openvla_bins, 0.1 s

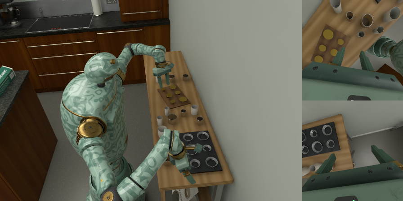R 162 291 982, 44 69 58, 8 61 -79, 110. L 86 -105 1485, 18 88 43, -82 38 -43, 46. Base. Camera 1028, -6 -78 -62

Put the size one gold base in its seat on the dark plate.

128 128 128 128 128 128 255 128 125 146 124 111 111 106 128 128 128
